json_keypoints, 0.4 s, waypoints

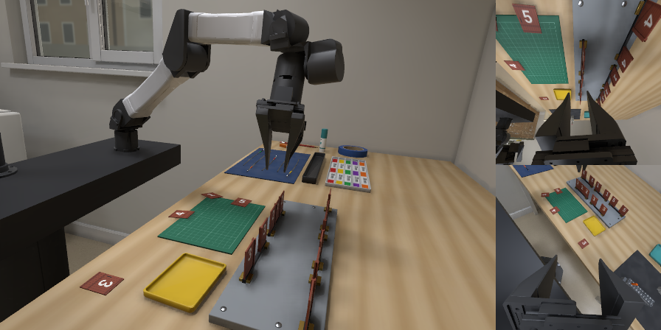R 224 -217 200, 52 48 -71, 71 -70 5, 75. L 527 100 124, -1 -51 -86, 100 4 -3, 30. Camera 604 -447 278, -23 93 -28, 97 25 6
{"right": {"points": [161.0, -274.5, 285.0, 190.0, -184.1, 197.6, 257.5, -250.8, 202.6]}, "left": {"points": [527.7, 161.3, 227.2, 551.6, 101.0, 123.2, 501.6, 99.2, 124.8]}}

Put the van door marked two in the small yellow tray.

{"left": {"points": [535.5, 158.8, 209.1, 555.8, 95.6, 106.0, 505.8, 97.7, 107.0]}}
